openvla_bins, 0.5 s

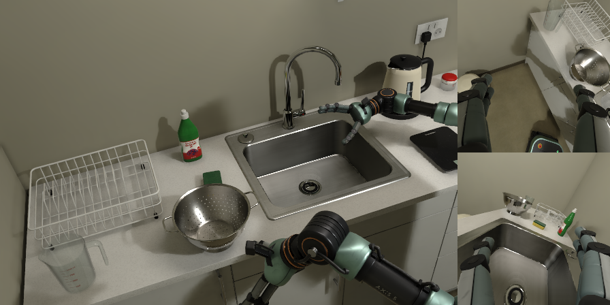R 374 -98 1613, -89 40 -23, -46 -80 39, 126, tips 0 -75 146, 12 74 147, -12 74 147. L 41 260 931, -51 50 70, 16 -75 64, 126, tips 0 75 145, 12 -74 147, -12 -74 147. Camera 2021, -10 -77 -62

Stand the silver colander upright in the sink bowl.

128 128 128 128 128 128 255 128 128 128 128 128 128 128 128 128 102 153 172 172 92 79 255 128 128 128 128 128 128 128 128 128
